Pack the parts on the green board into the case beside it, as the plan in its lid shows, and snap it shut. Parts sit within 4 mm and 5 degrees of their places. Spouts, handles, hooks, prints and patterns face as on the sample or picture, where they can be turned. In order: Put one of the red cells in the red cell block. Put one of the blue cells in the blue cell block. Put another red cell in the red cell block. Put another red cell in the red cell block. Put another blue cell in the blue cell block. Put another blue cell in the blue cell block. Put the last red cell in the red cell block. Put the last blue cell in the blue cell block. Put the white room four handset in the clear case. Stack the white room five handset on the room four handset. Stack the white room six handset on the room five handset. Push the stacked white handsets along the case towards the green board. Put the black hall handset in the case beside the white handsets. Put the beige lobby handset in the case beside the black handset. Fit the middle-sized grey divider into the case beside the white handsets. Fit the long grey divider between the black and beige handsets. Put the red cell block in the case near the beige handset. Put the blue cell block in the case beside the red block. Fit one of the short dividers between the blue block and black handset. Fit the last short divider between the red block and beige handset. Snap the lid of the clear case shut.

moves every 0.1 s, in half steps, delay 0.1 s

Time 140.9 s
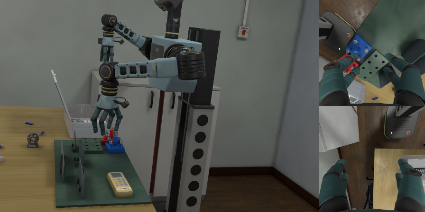C513 R432561768500600500529500404111t519434631i519566631m481566631r481434631e488540807 L462602581499600502440501420058t519537631i519463631m481463631r481537631e534533557

L555502326496552498500
L553502324498552498500
L553502324498554500500
L551504328498556500500
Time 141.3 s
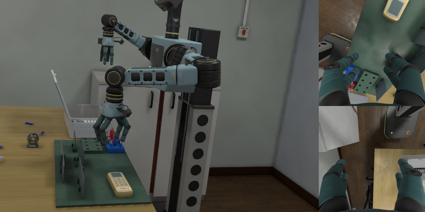C513 R432561768500600500529500404111t519434631i519566631m481566631r481434631e488540807 L469603555500600501421501439058t519537631i519463631m481463631r481537631e545537559

L547508346498554500500
L541516370496552500500
L533532394496538500500
L527548414
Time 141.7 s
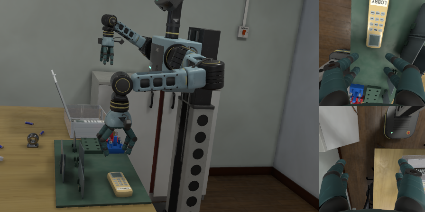C513 R432561768500600500529500404111t519434631i519566631m481566631r481434631e488540807 L475605534500600501407500462058t519537631i519463631m481463631r481537631e546537560

L521560436
L514562458
L508548478
L504528490
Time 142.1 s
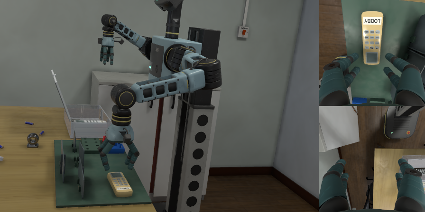C513 R432561768500600500529500404111t519434631i519566631m481566631r481434631e488540807 L478614526500600501406500466058t519537631i519463631m481463631r481537631e543537559

hold
hold
hold
hold
hold
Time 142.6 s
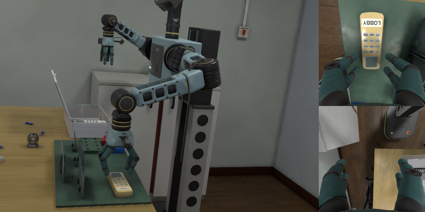C513 R432561768500600500529500404111t519434631i519566631m481566631r481434631e488540807 L478615525500600500406500466058t519537631i519463631m481463631r481537631e543537559

hold
L502498502
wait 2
L502514504
L502530504
L502542504500502500500
L502542502
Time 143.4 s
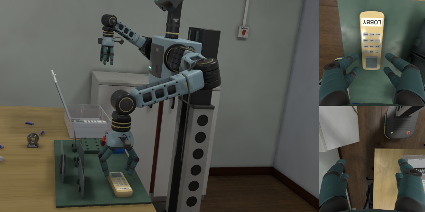C513 R432561768500600500529500404111t519434631i519566631m481566631r481434631e488540807 L478618526500600500406500466058t519537631i519463631m481463631r481537631e542537558

L502530502
hold
hold
hold
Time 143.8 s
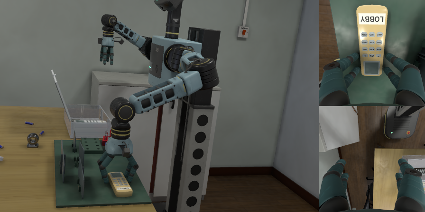C513 R432561768500600500529500404111t519434631i519566631m481566631r481434631e488540807 L478622526500600500406500467058t519537631i519463631m481463631r481537631e541537558

hold
Lt500494500i500506500m500506500r500494500
Lt500498500i500503500m500503500r500497500
Lt500493499i500512498m500512498r500488498
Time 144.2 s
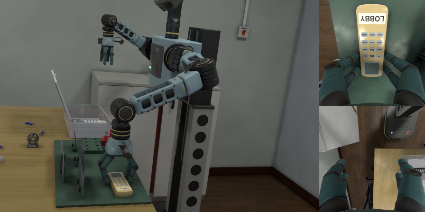C513 R432561768500600500529500404111t519434631i519566631m481566631r481434631e488540807 L478622526500600500406500467051t519534631i519466631m481466631r481534632e541537558

Lt500495500i500505500m500505500r500495500
Li500501500m500501500r500500499
Lt500496500i500508499m500508499r500491499
Lt500489497i500519495m500520495r500480495
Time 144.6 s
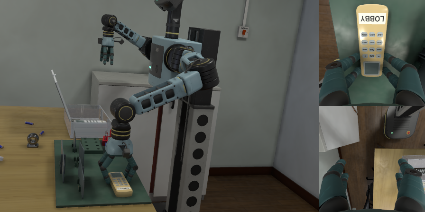C513 R432561768500600500529500404111t519434631i519566631m481566631r481434631e488540807 L478622526500600500406500467046t519531631i519469631m481469631r481531631e541537558

Lt500483495i500529491m500529491r500471491
L500494502
L500476502t500484496
L500450508
L494420526
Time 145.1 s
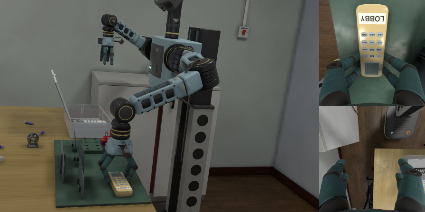C513 R432561768500600500529500404111t519434631i519566631m481566631r481434631e488540807 L478621526500600500405500467044t519530630i519470631m481470631r481530631e542537558

L486400550
L473402584
L463418612
L455442638
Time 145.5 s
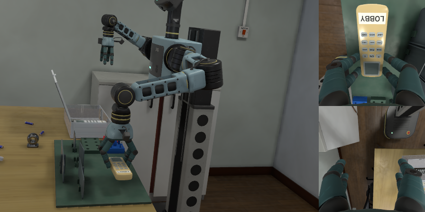C513 R432561768500600500529500404111t519434631i519566631m481566631r481434631e488540807 L475608534499600500406499467044t519530630i519470631m481470631r481530631e546537559

L449464654
L447482664
L447492670
L447498672
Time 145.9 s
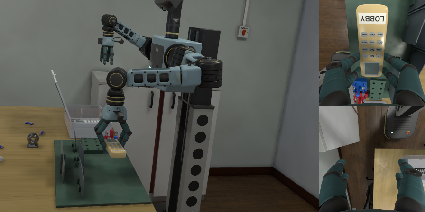C513 R432561768500600500529500404111t519434631i519566631m481566631r481434631e488540807 L467602556500600499406500467044t519530630i519470631m481470631r481530631e542536558

Re500500502 L447498672e410478489
L447500674
L447500672
L447500672
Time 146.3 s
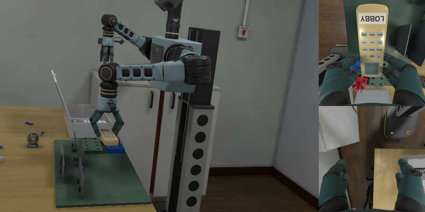C513 R432561768500600500529500404111t519434631i519566631m481566631r481434631e488540807 L459602581500600499406500467044t519530630i519470631m481470631r481530631e528533557

L447500672
L447500672e348472537
L447500672
L447500672
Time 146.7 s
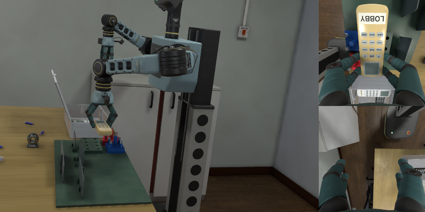C513 R432561768500600500529500404111t519434631i519566631m481566631r481434631e488540807 L450602606500600499406500467044t519530630i519470631m481470631r481530631e505529561

L447500674
L447500674
L447500674
L447500674e377504623
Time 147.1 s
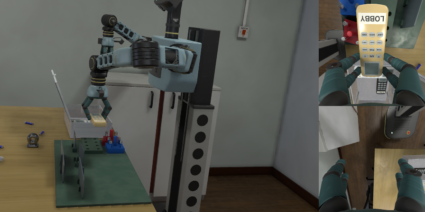C513 R432561768500600500529500404111t519434631i519566631m481566631r481434631e488540807 L441602632500600499406500467044t519530630i519470631m481470631r481530631e483528575

L449500674e389504635
L447500674502502502500
L449500674
L449500674
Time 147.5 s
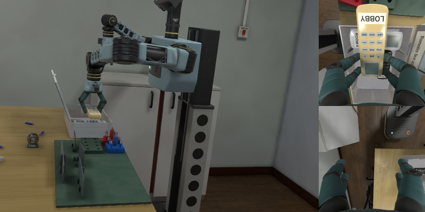C513 R432561768500600500529500404111t519434631i519566631m481566631r481434631e488540807 L433602657500600499405500468044t519530630i519470631m481470631r481530631e467529595

L449498670
L453500658
L459500640
L469512608
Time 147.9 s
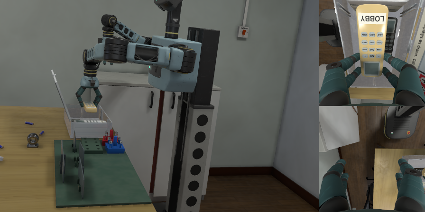C513 R432561768500600500529500404111t519434631i519566631m481566631r481434631e488540807 L425602682501600499405500468044t519530630i519470631m481470631r481530631e460532619

L479520576
L490520544
hold
hold
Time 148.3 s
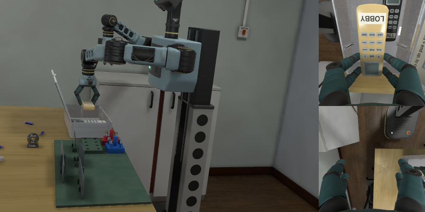C513 R432561768500600500529500404111t519434631i519566631m481566631r481434631e488540807 L421604694500600499405500468044t519530630i519470631m481470631r481530631e460535629

L502500504
hold
hold
L502508498502500500500
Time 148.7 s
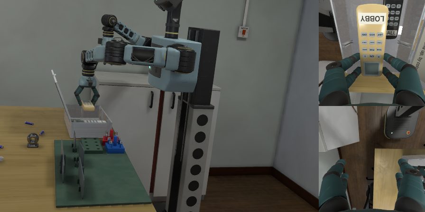C513 R432561768500600500529500404111t519434631i519566631m481566631r481434631e488540807 L421605694500600500405500468044t519530630i519470631m481470631r481530631e460535630

L502518494504500500500
L502536494
L502550496
L502562496
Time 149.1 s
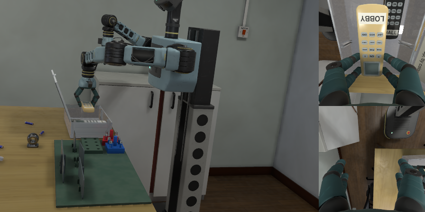C513 R432561768500600500529500404111t519434631i519566631m481566631r481434631e488540807 L421608694500600501405500468044t519530630i519470631m481470631r481530631e460537629

L502566498
L504564498
L504556500
L502544498
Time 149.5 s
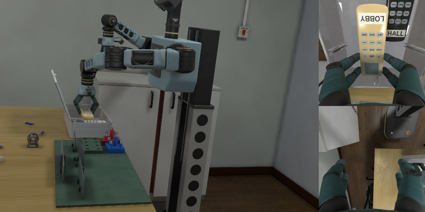C513 R432561768500600500529500404111t519434631i519566631m481566631r481434631e488540807 L421618694500600501405501468044t519530630i519470631m481470631r481530631e460543631

L502532500
L502518498
hold
hold
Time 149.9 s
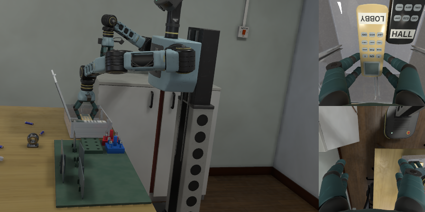C513 R432561768500600500529500404111t519434631i519566631m481566631r481434631e488540807 L421623694500600501405500468044t519530630i519470631m481470631r481530631e461545631

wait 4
L502498498
hold
hold
L502500498t500492499i500514497m500515497r500486497
Lt500500499i500501500m500499500r500500501
Lt500502500i500498500m500498500r500502500
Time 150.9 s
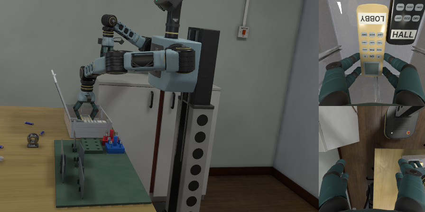C513 R432561768500600500529500404111t519434631i519566631m481566631r481434631e488540807 L421624694500600501405500468045t519531630i519469631m481469631r481531631e461545631

L504496498t500504500i500496500m500496500r500504500
L504480498t500510501i500490500m500490500r500510500
L502462496500498500500t500522501i500478500m500478500r500523500
L502458492500492500500t500525501i500473500m500473500r500528500
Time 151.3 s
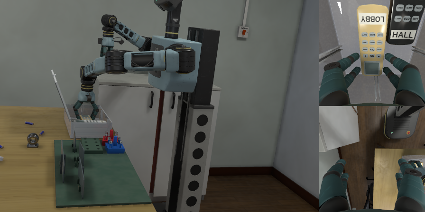C513 R432561768500600500529500404111t519434631i519566631m481566631r481434631e488540807 L421622694500600502405500468068t519543631i519459631m481459632r481541632e460544631

L502466482500484500500t500519500r500521500
L504478466500468500500r500511499
L504488452500454500500
L504492450500444500500
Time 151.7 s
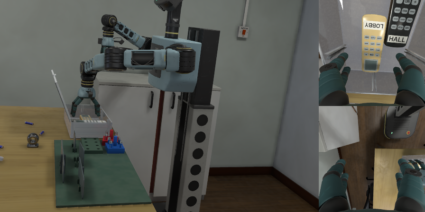C513 R432561768500600500529500404111t519434631i519566631m481566631r481434631e488540807 L421617690499600501410500456106t519561631i519439631m481439631r481562631e460541626

L506496460500440500500
L508498474500432500500
L508498486500424498500
L508498492500414498500
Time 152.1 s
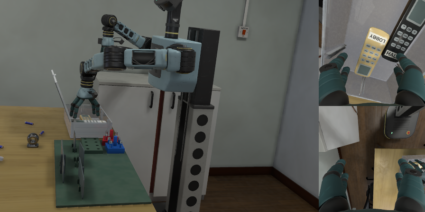C513 R432561768500600500529500404111t519434631i519566631m481566631r481434631e488540807 L422617685499600501430500428107t519562631i519438631m481438631r481562631e460540621

L508498496500410498500
L508500498500408500500
L508500500500406500500
L508500500500406500500
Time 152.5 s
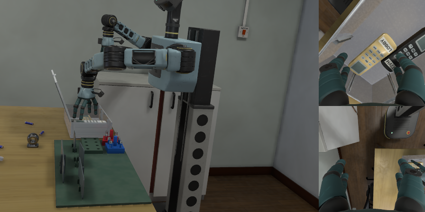C513 R432561768500600500529500404111t519434631i519566631m481566631r481434631e488540807 L423617685499600501471500404107t519562631i519438631m481438631r481562631e460539621

L508500502500406498500
L508500502500414498500e500492506
Re498500500 L510502504500426498500e498442530
L508504502500446500500e500418544
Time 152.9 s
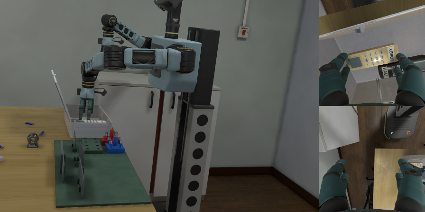C513 R432561768500600500529500404111t519434631i519566631m481566631r481434631e488540807 L424617685500600500517500401107t519562631i519438631m481438631r481562631e460538622

L504508498500464500500e502418550
Le504446536
hold
hold
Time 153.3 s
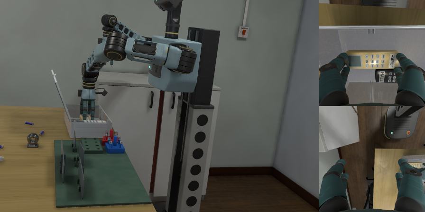C513 R432561768500600500529500404111t519434631i519566631m481566631r481434631e488540807 L424618685500600500532500405107t519562631i519438631m481438631r481562631e460527628

hold
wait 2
L502500500
L502502500
hold
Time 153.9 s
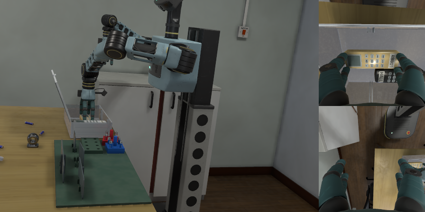C513 R432561768500600500529500404111t519434631i519566631m481566631r481434631e488540807 L424619685500600500532500405107t519562631i519438631m481438631r481562631e460527628

L502504498
L506504494
L512504486
L520502480
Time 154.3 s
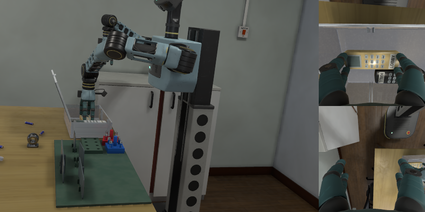C513 R432561768500600500529500404111t519434631i519566631m481566631r481434631e488540807 L424619685500600500532500405107t519562631i519438631m481438631r481562631e460527628

L524502474
L526502472t500501500
L526502472
L526502472t500501499
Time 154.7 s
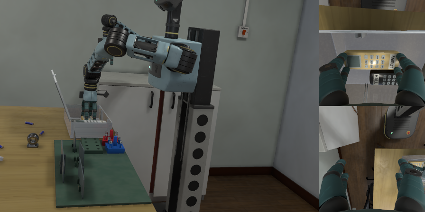C513 R432561768500600500529500404111t519434631i519566631m481566631r481434631e488540807 L427619681499600500532500405108t519562631i519438631m481438631r481562631e461522626

L526502470
L526502470
L526502470
L526502470
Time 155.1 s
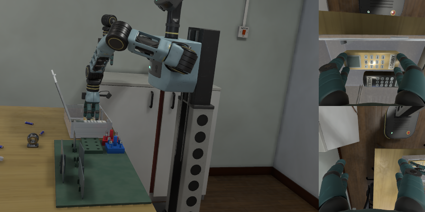C513 R432561768500600500529500404111t519434631i519566631m481566631r481434631e488540807 L431619677499600500532500405108t519562631i519438631m481438631r481562631e462516626

L526502470
L526502472
L526502470t500500501
L526502472m500501500
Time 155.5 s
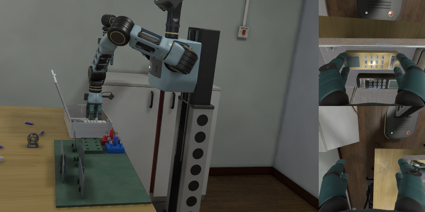C513 R432561768500600500529500404111t519434631i519566631m481566631r481434631e488540807 L435619673499600500532500405108t519562631i519438631m481438631r481562631e464511626

L526502470i500500501
L522502476
L516502482
Li500501500
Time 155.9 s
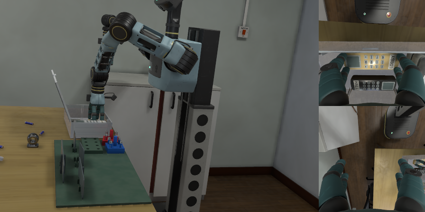C513 R432561768500600500529500404111t519434631i519566631m481566631r481434631e488540807 L438619669500600500532500405109t519562632i519437631m481438631r481562631e465508626

Lr500501499
L504504498t500500499
hold
Lr500501500
L502496498t500489500i500512500m500513500r500487500
L502492500t500487500e504492508
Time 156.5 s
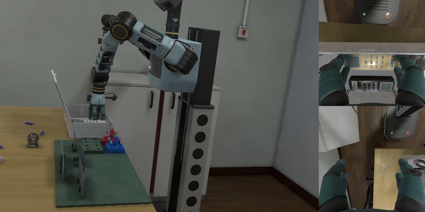C513 R432561768500600500529500404111t519434631i519566631m481566631r481434631e488540807 L438620669500600500532500405108t519562631i519438631m481438631r481562631e465507626

L502478498t500487500i500512500m500512500r500487500
L500458496t500487500i500511500m500512500r500487500
L500430482t500487500i500512500m500512500r500487500
L500406456t500487500i500512500m500512500r500487500
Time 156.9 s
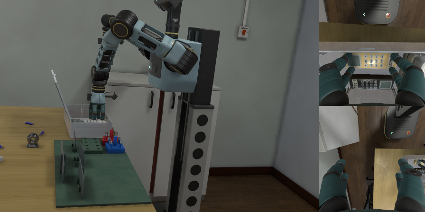C513 R432561768500600500529500404111t519434631i519566631m481566631r481434631e488540807 L438616669500600500532500405075t519544631i519452631m481454631r481546631e467503625

L499400422500510500500t500488500i500511500m500512500r500487500
L497412386500530500500t500488500i500512500m500512500r500488500
L495434356500548500500t500488500i500512500m500512500r500488500
L493460336500558500500t500488500i500512500m500512500r500488500
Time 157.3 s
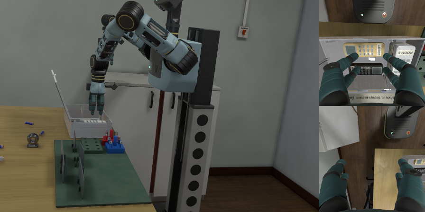C513 R432561768500600500529500404111t519434631i519566631m481566631r481434631e488540807 L437602657499600501525501403046t519529631i519466631m481468631r481531631e475495610

L495478326500560500500t500489500i500512500m500512500r500488500e559528342
L497492320498558500500t500495500i500513500m500511500r500490500e567562331
L501498318498554500500t500497500i500506500m500505500r500495500e579592327
L506502314498548500500i500505500m500504500r500497500e593608339
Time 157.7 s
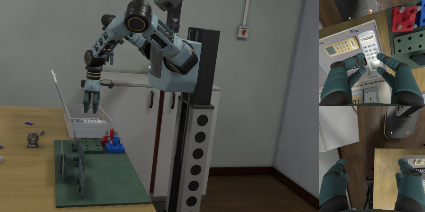C513 R432561768500600500529500404111t519434631i519566631m481566631r481434631e488540807 L436598632499600502494502400021t519517631i519480631m481481631r481518631e485501585

L510504312496548500500t500493498i500509497m500509497r500491497e605618359
L516504312496554500500t500499500i500502500m500501500r500499500e611616385
L522504310496558500500m500499500e613602411
L528504310496558500500i500498501m500498501
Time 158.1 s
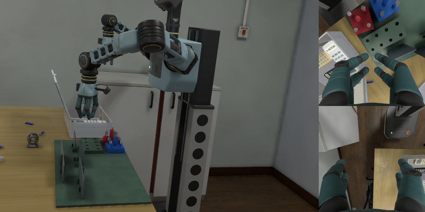C513 R432561768500600500529500404111t519434631i519566631m481566631r481434631e489540807 L437598605499600502468502405012t519514630i519486630m481486630r481514630e501518565

L532502310496556500500
L536502312496554500500
L536502316496554500500
L536502316498554500500
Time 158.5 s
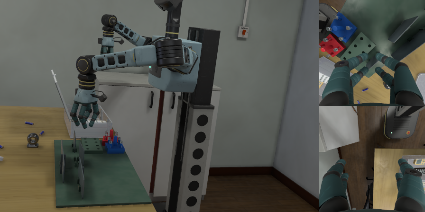C513 R432561768500600500529500404111t519434631i519566631m481566631r481434631e489540807 L441598577499600502442501419015t519516631i519484631m481484631r481516631e515525559

L535502318498554500500
L536502316498554500500
L535502318496554500500e506506498
L535500318496554500500
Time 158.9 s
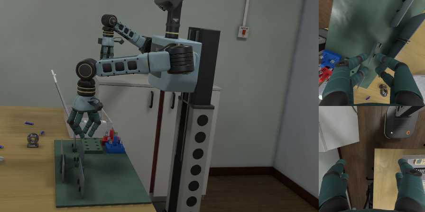C513 R432561768500600500529500404111t519434631i519566631m481566631r481434631e488540807 L445598550499600502422501438015t519516631i519484631m481484631r481516631e520528558

L533500328496552500500
L529500346496550500500
L525504374496544500500
L519508400496534500500
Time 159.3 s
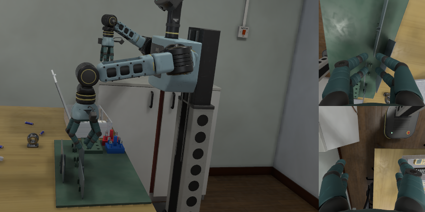C513 R432561768500600500529500404111t519434631i519566631m481566631r481434631e488540807 L450598525500600502408500461015t519516631i519484631m481484631r481516631e516529558

L515520426496524500500
L510534446
L508538464
hold
